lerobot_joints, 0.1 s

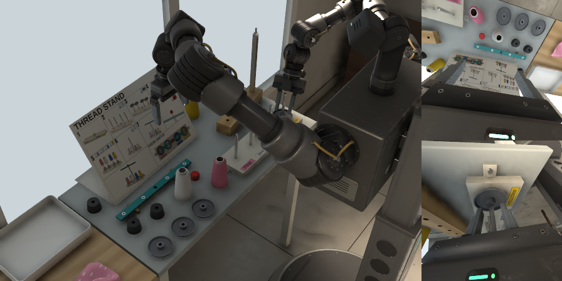R joints 98 47 -118 113 -45 14 -129, 451 -217 59, -11 45 -88, -97 -24 0, 38. L joints 135 26 -127 92 -74 39 148, 545 273 319, 0 0 -100, 0 100 0, 110. Torso joints 660. Camera -303 1138 1309, 46 -57 -68, -78 -63 0
{"right_j1.pos": 97.7, "right_j2.pos": 47.0, "right_j3.pos": -118.4, "right_j4.pos": 112.6, "right_j5.pos": -45.5, "right_j6.pos": 14.1, "right_j7.pos": -128.5, "right_grip.pos": 35, "left_j1.pos": 134.7, "left_j2.pos": 26.2, "left_j3.pos": -127.4, "left_j4.pos": 92.4, "left_j5.pos": -74.3, "left_j6.pos": 38.5, "left_j7.pos": 148.3, "left_grip.pos": 100, "t1.pos": 660.4}

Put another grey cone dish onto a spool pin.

{"right_j1.pos": 104.2, "right_j2.pos": 47.3, "right_j3.pos": -118.3, "right_j4.pos": 113.9, "right_j5.pos": -49.6, "right_j6.pos": 16.9, "right_j7.pos": -125.8, "right_grip.pos": 35, "left_j1.pos": 134.7, "left_j2.pos": 26.2, "left_j3.pos": -127.5, "left_j4.pos": 92.3, "left_j5.pos": -74.3, "left_j6.pos": 38.6, "left_j7.pos": 148.2, "left_grip.pos": 100, "t1.pos": 659.6}
